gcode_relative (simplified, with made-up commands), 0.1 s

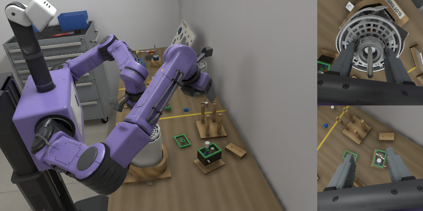R 566 -239 330, 48 32 -82, 56 -83 0, 58. L 359 -167 208, 0 0 -100, -37 93 0, 56. Base. Camera 268 -883 763, 18 82 -55, 96 -27 -9

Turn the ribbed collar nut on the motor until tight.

T2 G91 G1 X0.4 Y-0.6 Z-0.2 A0.0 B-0.1 C-12.5 S46.2
